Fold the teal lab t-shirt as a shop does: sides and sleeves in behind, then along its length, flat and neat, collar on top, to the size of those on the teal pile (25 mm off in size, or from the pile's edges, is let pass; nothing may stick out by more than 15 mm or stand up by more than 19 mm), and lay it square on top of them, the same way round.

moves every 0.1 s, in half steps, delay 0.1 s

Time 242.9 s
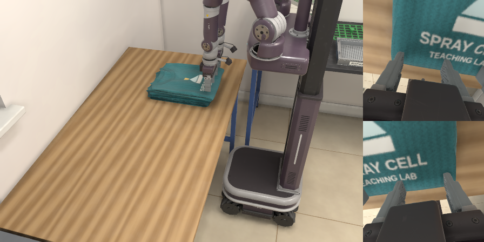C540 R536752649500600500528500596068e552627651 L524750612500600500528500596067e533625605

R502446499 L501446498e519454483
R502446499 L500444500e527454478
R504452499e526466503 L500450500e523460484
R502468499e522484504 L501466498498498499500e511472491
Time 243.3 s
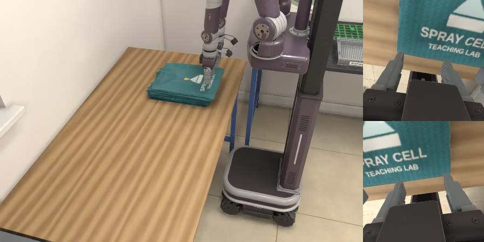C540 R536740649499600500528500596068e558615652 L524738612500600501528499596067e538613601

R502486501
L500496500
hold
hold
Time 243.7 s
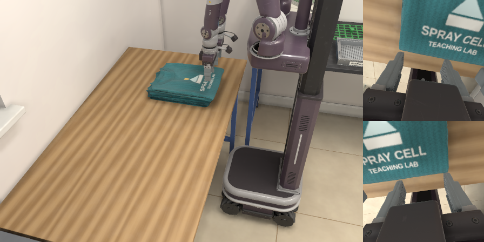C540 R536738649500600500528500596068e560614652 L524736612500600500527500596067e539612600

R513474506500500500526 L509474490500500500527
R523448513 L514448479
R533426517 L521426470
R540414521 L522414465
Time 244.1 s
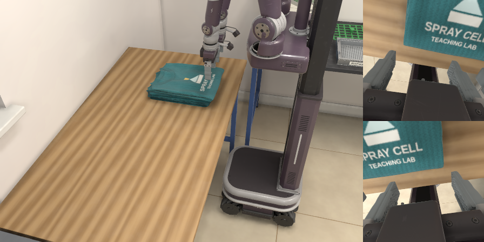C540 R539728651499600500528500596094e567605654 L526726608500600500528500596094e544603595

R541410524 L523410461
R539412523 L523410463
R534424520 L519422468498502499500
R527440516 L514440473
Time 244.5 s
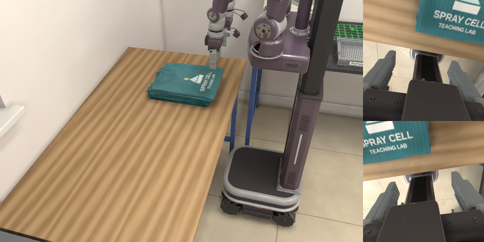C540 R547710656499600500528500596094e584592658 L531708600499600501528499596094e558589582

R516466509e522478504 L506466485498500499500e504464495
Le483476510
hold
L500500500
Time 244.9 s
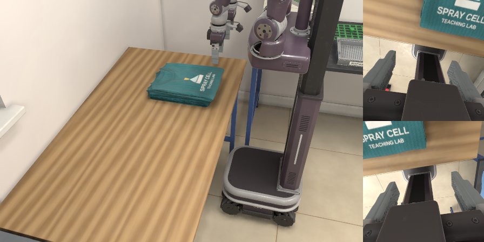C540 R549706657500600500528500596094e588589659 L532703598499600500528500596094e559584581

hold
hold
hold
L500500500
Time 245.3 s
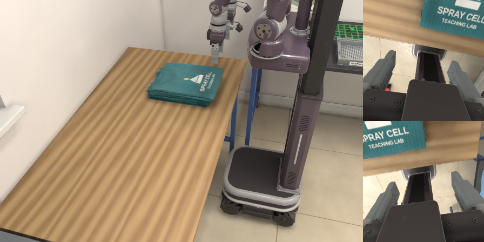C540 R549706657500600500528500596094e587589659 L532703598500600500528500596094e558584581

hold
hold
hold
hold
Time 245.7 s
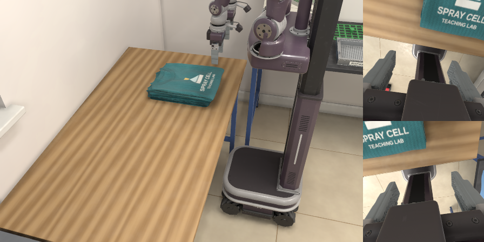C540 R549706657500600500528500596094e587589659 L532704598500600500528500596094e558584582

hold
hold
hold
hold
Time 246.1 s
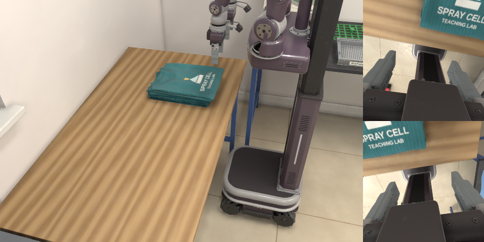C540 R549706657500600500528500596094e587589659 L532704598500600500528500596094e558584582

hold
hold
hold
hold
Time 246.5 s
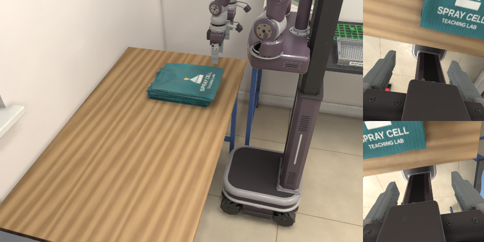C540 R549706657500600500528500596094e587589659 L532704598500600500528500596094e558584582

done
